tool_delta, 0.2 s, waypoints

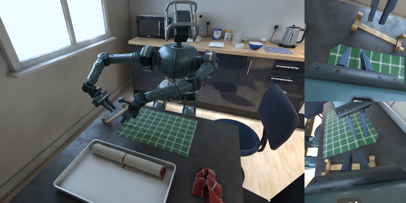R -251 618 880, 73 61 -31, -43 6 -90, 20. L -171 649 812, -52 82 21, 37 0 93, 32. Base. Camera 705, 0 54 84, 100 0 0

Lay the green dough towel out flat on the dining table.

R499497497500503491500 L509502508501502500500 B500500500
